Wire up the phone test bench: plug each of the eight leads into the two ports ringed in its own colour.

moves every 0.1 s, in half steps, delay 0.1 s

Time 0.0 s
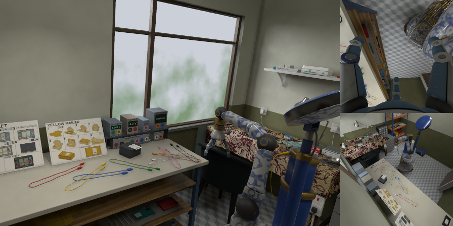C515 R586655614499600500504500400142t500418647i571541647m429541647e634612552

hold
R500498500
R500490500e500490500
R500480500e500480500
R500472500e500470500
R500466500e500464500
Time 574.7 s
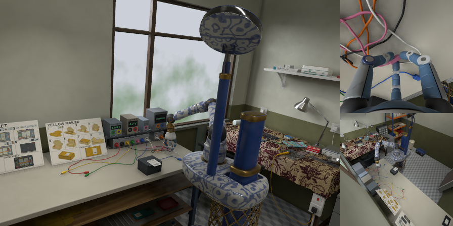C515 R519697711506600503583496445015t500486646i514509646m487507646e585599692

R500520500501494499500
R501520499
R499514499504500493500
R499504499510500484500
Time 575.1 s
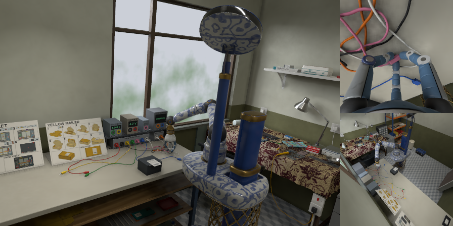C515 R519701711507600504586496450014t500486646i514508645m487507646e584601692

R496502499514500475500t499504499i497498499m506497498e445496496
R496500499517500469500t499505498i496497498m507497497
R496500496518500467500
R496500496520500466500m505497497
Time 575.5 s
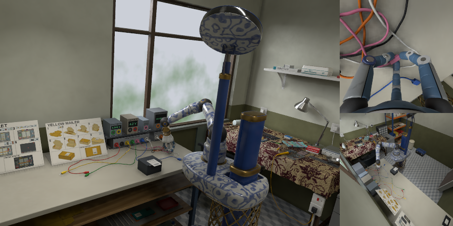C515 R519701711526596514584485449013t500486646i514508646m488507646e573600691

R496500496521500465500t499503499i497498499m505497498
R494502497521498465500m504497498
R494502497520498466500
R494502497520500466500
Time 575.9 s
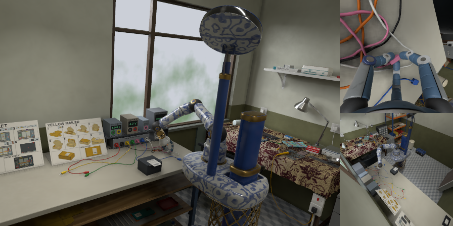C515 R518701710548583528579472446014t500487646i514508646m488508646e556602687

R496502496521500465500t500502499i498499499m503497498
R496504496520500463500t500501499m502498499
R496504499520500463500t500501500i499500500e438554472
R496504499520498466500i499499500m503498499
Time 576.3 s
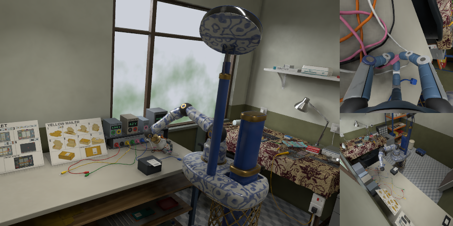C515 R517701710567563538570461440013t500486646i513508645m487508646e540609682

R497502497516498476500t500503499i499499499m504497498
Rt500503499m503497499
Rt500502499i500499500m501498499
Ri501500501
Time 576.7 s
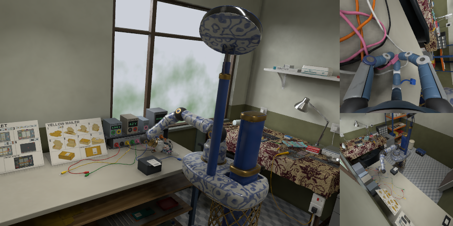C515 R517701710575550543565457437012t500486647i512507645m488508646e531617677

Rm501498499
Rt500505498i496498499m505495498
Rt500507497i494497497m507494496
hold
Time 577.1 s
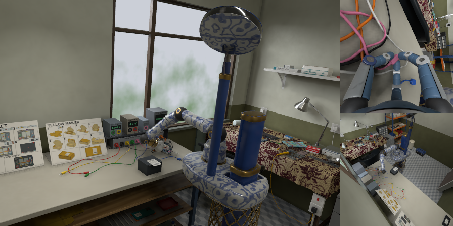C515 R517701710575550543565457437012t500486647i512507645m489508646e531617677

Rm507494496
R500498500t500507496i497498498m508493495
R500496500t500509496i495497498m510492495e496492496
R501490501t500510496i494497497m511491494e493484493
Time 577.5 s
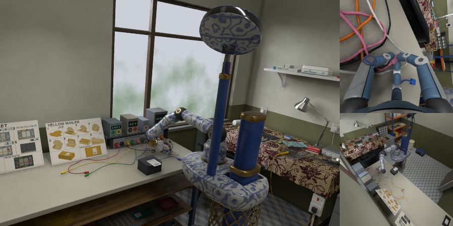C515 R517701710575550543565457437008t500487646i508504643m489508646e531617677

R500484500e492480492
R500480500t500510495m512491493e496478493
R500478500
R500476500
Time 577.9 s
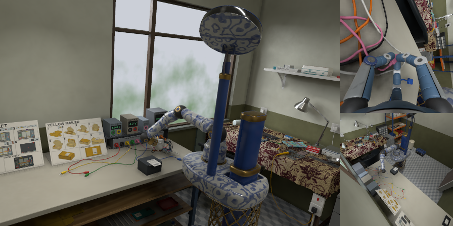C515 R517697710575550543565457437006t500488646i506504643m490508646e530613676

R500478500
R500484500
hold
hold
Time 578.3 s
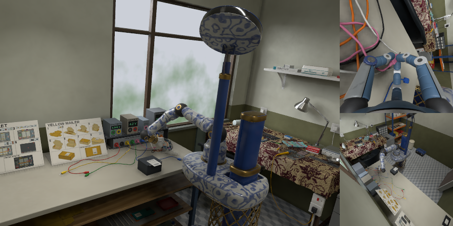C515 R517693710575550543565457437006t500488646i506504643m490509647e531609675

hold
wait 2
R496496501500494500500
R493490504500488500500
R489484506500480500500
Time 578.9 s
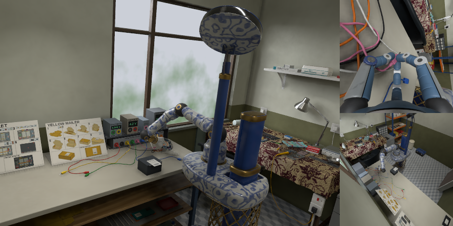C515 R517693710574550545567457439006t500488646i506504643m490509647e531609675

R484480507499474501500
R482478507499468501500
R480476509499466501500
R480476509499464501500
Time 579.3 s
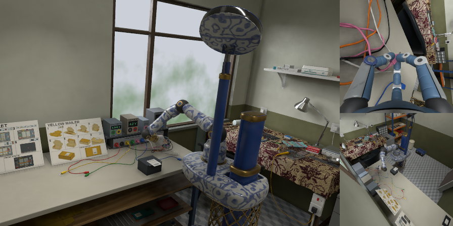C515 R513689712564551557576457452006t500488646i506504643m490509647e532602674

R479476510499464501500
R479476510500464500500
R482478510500466500500e520468500
R482482510499466501500
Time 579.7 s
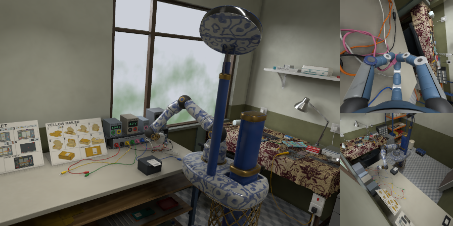C515 R508684714545551574587457477006t500488646i506504643m490509647e534594673

R480482511499464501500
R480484511499464501500
R480486511499464501500
R480486511499464501500
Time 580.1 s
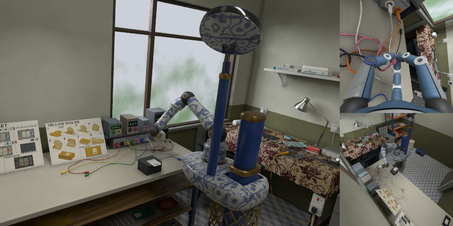C515 R503680717524552582590457501006t500488646i506504643m490509647e539587672

R480486511499464501500
R480486511499464501500
R480484511499464501500i495497497m513490492
R480484511499464501500m512490492
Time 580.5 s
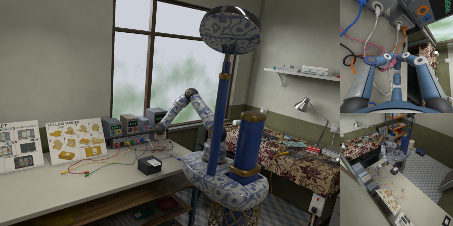C515 R498678719504552585588458522006t500488646i506504643m490509647e545581672

R480484511497464500500e538478504
R480484511497464500500
R480482514499464501500t500510495i494497496m513489491
R479484513499464501500t500512494i492496495m515488490
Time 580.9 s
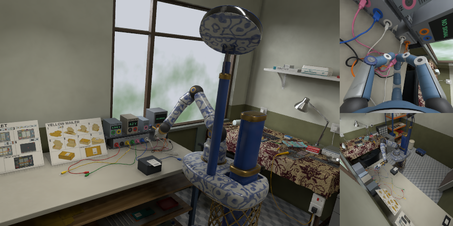C515 R492674722479553582577458548006t500488646i506504643m490509647e552575672

R479482513499464501500t500513493i491495494m517487488
R479482513499464501500
R480480514499464501500i492495495
R479482516499464501500t500511494i494496497m515488490
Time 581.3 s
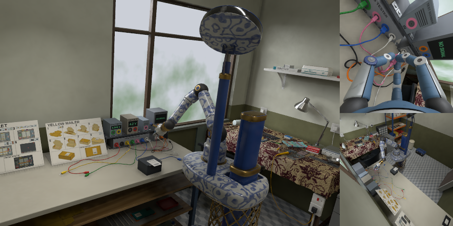C515 R487670724458554573562458566005t500488646i505503642m490509646e560572673

R477484520499468501500t500513493i492496495m516487488
R473490530500476500500
R469496537500484500500
R466502540
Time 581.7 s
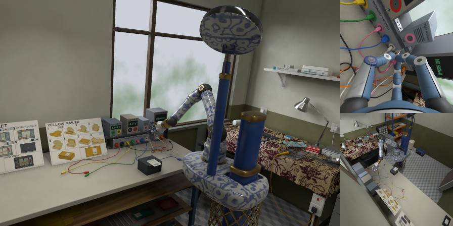C515 R482667728445554564548458577005t500488646i505503642m490509646e566571674

R468504541
R472506534
R479504527
R489502514t500511494i495497497m514488490
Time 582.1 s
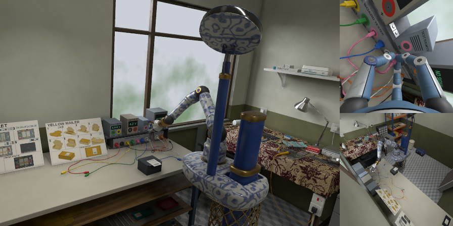C515 R475668737443554562546458579005t500488646i505503642m490508646e563576677

Rt500509496i498499499m511490492
hold
R501500499500498500500
Rm511489492
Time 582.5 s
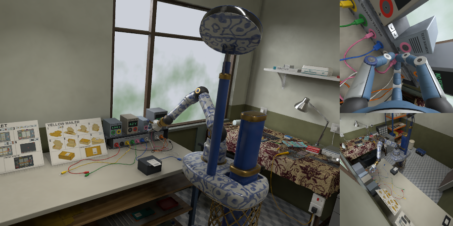C515 R474669738443554562546458579005t500488646i505503642m490509646e562577678

R500498500
R499498501
R494498506503504503500
R492496511506506506500
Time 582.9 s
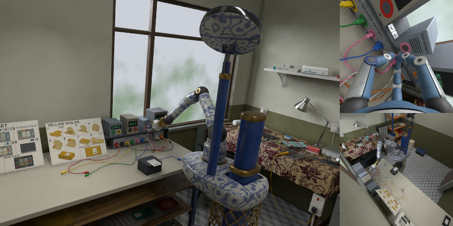C515 R474668739443554562545458579005t500488646i505503642m490509646e562577678

R490496513507506507500
R492496511507506504500
R494498508
R497500503501502501500
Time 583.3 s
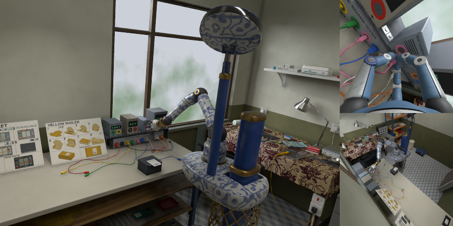C515 R472668741444549567550456575005t500488646i505503642m490509646e561580679

hold
hold
R497498503
R494498508
